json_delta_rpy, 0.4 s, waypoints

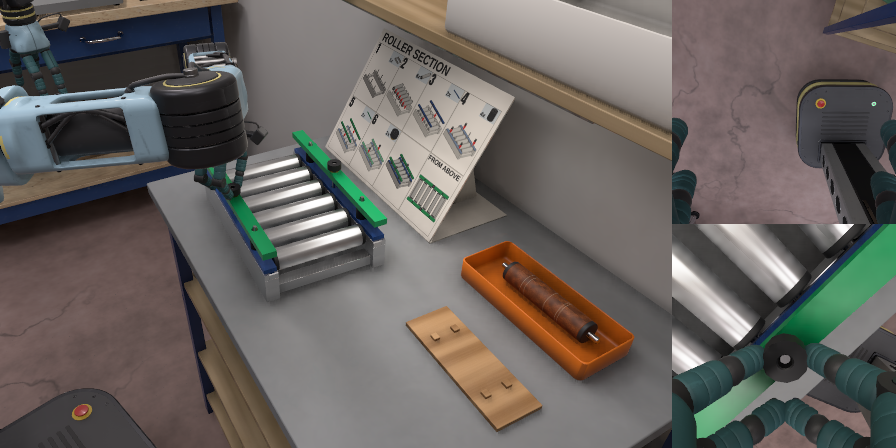R 430 -193 923, 0 0 -100, -90 -44 0, 20, tips 18 -17 129, 19 19 130, -19 6 126, -19 -5 126. L 329 291 993, 0 0 -100, 0 -100 0, 112, tips 19 66 131, 19 -66 131, -19 -66 131, -19 66 131. Base. Camera -52 -954 1482, 57 57 -59, 71 -71 0

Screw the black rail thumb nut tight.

{"right": {"position": {"x": 18.9, "y": -1.3, "z": 0.5}, "rotation": {"roll": 0.1, "pitch": -0.1, "yaw": -59.4}, "grip": 0.04, "thumb": {"thumb_x": 0.5, "thumb_y": 13.2, "thumb_z": -5.2}, "index": {"index_x": 0.0, "index_y": -23.8, "index_z": -10.4}, "middle": {"middle_x": 0.0, "middle_y": -10.6, "middle_z": -4.3}, "ring": {"ring_x": 0.0, "ring_y": 10.9, "ring_z": -4.6}}, "left": {"position": {"x": 0.2, "y": 0.5, "z": -0.2}, "rotation": {"roll": 0.0, "pitch": -0.1, "yaw": 0.0}}, "base": {"forward": 0.1, "left": 0.1, "turn_left": 0.0}}
